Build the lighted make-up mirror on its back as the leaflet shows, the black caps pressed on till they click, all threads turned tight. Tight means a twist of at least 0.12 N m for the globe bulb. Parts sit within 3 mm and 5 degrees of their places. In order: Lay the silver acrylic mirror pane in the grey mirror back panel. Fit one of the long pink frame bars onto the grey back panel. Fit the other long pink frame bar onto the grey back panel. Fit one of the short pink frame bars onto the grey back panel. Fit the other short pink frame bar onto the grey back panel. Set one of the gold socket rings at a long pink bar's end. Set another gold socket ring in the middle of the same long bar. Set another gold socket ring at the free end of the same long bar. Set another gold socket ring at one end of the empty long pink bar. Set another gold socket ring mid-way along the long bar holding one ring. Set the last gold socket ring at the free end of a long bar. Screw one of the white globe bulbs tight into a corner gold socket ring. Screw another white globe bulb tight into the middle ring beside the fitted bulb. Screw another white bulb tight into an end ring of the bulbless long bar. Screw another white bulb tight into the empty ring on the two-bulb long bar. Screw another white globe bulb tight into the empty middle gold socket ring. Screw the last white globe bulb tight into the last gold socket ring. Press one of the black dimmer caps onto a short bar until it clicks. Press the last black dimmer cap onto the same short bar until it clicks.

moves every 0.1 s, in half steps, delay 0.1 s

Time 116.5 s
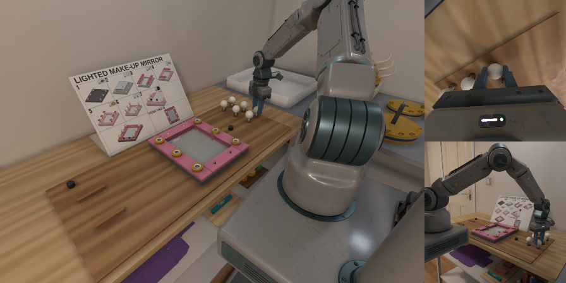C536 R554618480500600500536500407034e580503417

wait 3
R500466500500494500500e511484487
R499432496500486500500
R495414487502474500500
R488426474500466500500
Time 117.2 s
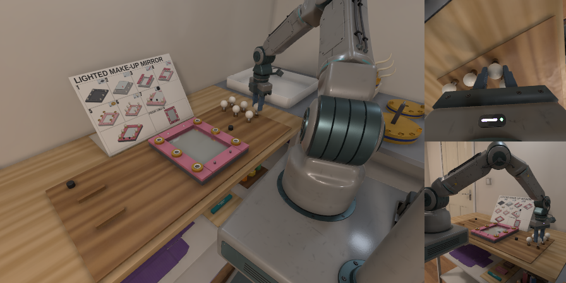C536 R554609479500600500542500409034e582497413

R481448463500462500500
R479468451500460500500
R472486441500460500500
R467496434500460500500
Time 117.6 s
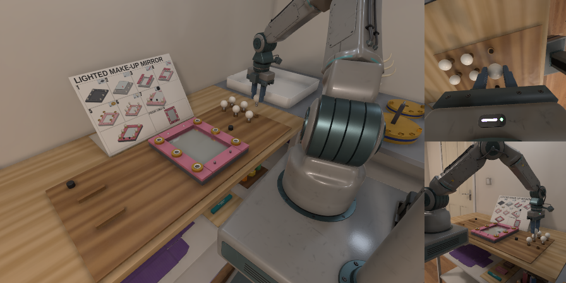C536 R550600471500600500565500424034e583489407

R464500432500460500500
R466500430498460500500
R468500429498460500500
R468500429500460500500e500480480
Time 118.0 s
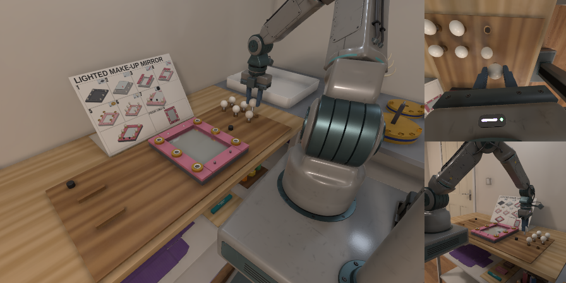C536 R543599457500600500584500445034e582483402

R465500428500460500500
R465500428500458500500
R466500430500458500500
R466500430500460500500
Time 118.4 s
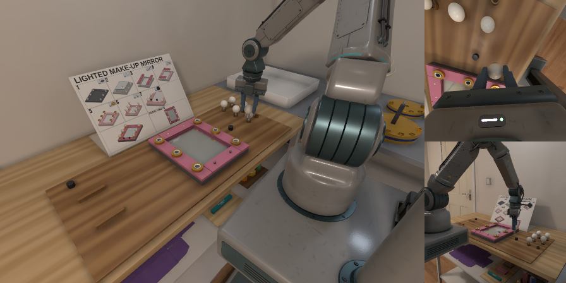C536 R537599445500600500595500468034e582480399

R466500430498460500500
R466500430498460500500
R466502432500460500500
R469506435500462500500
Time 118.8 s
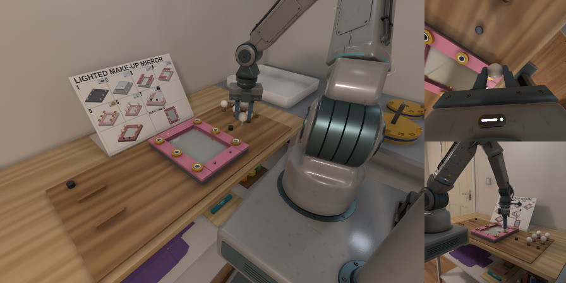C536 R530599431500600500600500496034e579476395

R474518448500466500500
R484530465498472500500
R492530481498482500500
R496520493500490500500
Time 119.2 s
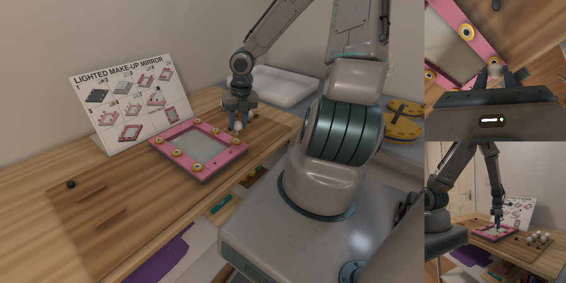C536 R524604419500600500597500522034e575477397

R500508498500496500500
R500504500
hold
hold
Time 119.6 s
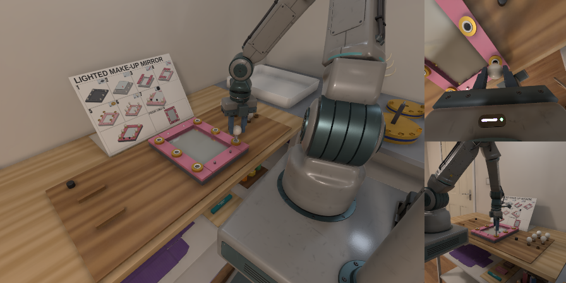C536 R524605419500600500597500525034e574477398

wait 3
R500502502
R500506502
R498512502e500510510
R498514500e499510513
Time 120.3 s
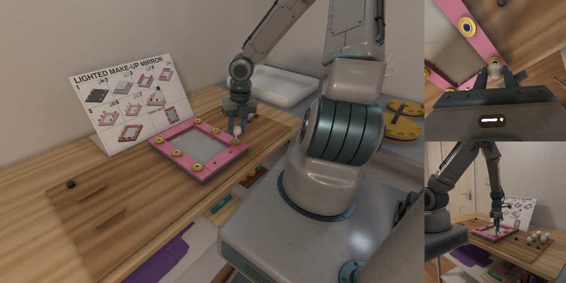C536 R524606419500600500597500525034e574478399

R500518498e495512515
R500522498
hold
R500506500
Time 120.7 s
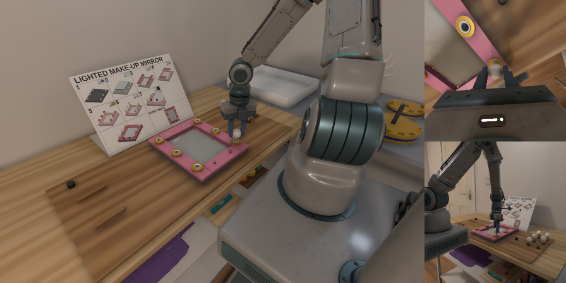C536 R524610419500600500597500525034e573480402

hold
hold
R500502502500544500500
R500502502500588500500
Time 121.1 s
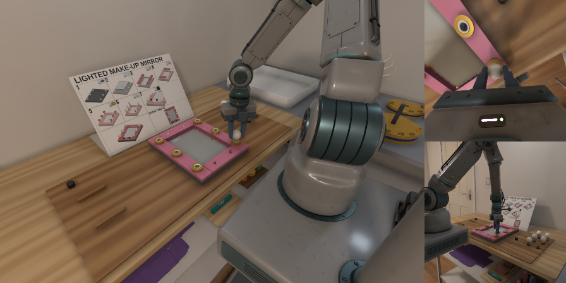C536 R524610419500600500597500524034e573480402

R500502502500612500500
R500502502500614500500
R500502502500614500500
R500502502500614500500
